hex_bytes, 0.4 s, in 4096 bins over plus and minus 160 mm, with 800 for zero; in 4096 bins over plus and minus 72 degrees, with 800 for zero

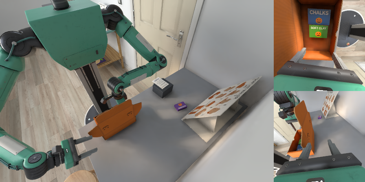R -246 603 197, 76 42 49, 55 0 -84, 59. L -134 672 448, 0 100 -1, -43 1 90, 94. Base. Camera 1557, -4 75 66, 100 5 0

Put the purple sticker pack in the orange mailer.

8057FE8068008008007593A48CE7EC7FB803B25260800800800
